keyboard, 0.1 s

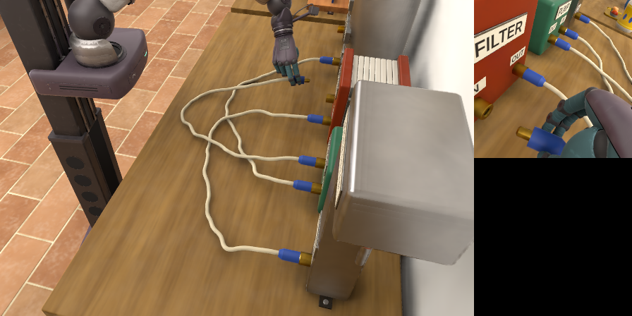R 190 699 1042, 30 95 -6, -15 -2 -99, 19, tips 16 31 124, 24 64 125, 7 64 125, -10 43 56, -22 42 51. Base. Camera 803, 0 71 70, 100 0 0

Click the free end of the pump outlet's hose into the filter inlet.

> d9 f9 s4 e1 x15
